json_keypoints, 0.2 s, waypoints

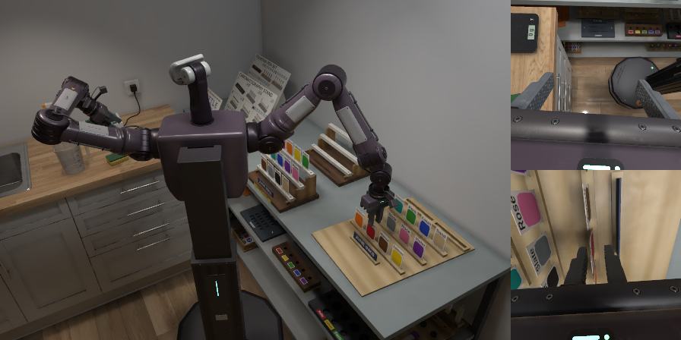R -77 -591 127, 0 -1 -100, -38 93 -1, 22. L 332 380 360, 22 -60 -77, -94 -35 0, 110. Base. Camera -1214 -172 1162, 82 0 -57, -3 -100 -5
{"right": {"points": [-76.8, -590.5, 246.8, -68.7, -610.8, 127.0, -84.7, -571.9, 126.7]}, "left": {"points": [305.1, 451.9, 452.5, 270.6, 357.7, 360.0, 392.5, 402.7, 360.0]}, "base": [0.0, 0.0, 0.000]}

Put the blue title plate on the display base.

{"right": {"points": [-113.1, -571.5, 229.9, -103.7, -590.8, 110.0, -121.8, -552.9, 109.8]}, "left": {"points": [306.1, 451.3, 452.6, 271.5, 357.3, 359.9, 393.5, 402.2, 359.9]}, "base": [0.6, 0.4, 0.001]}
